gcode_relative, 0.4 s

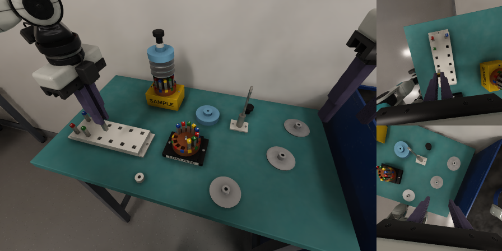R 404 -268 228, 0 0 -100, 0 -100 0, 60. L 450 263 128, 1 -1 -100, 97 -24 1, 9. Base. Head 5 49. Camera 148 7 461, 66 5 -75, 8 -100 0

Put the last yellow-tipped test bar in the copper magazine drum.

T2 G91 G1 X2.0 Y-88.0 Z37.2 A0.3 B-0.2 C-39.9 S0.0
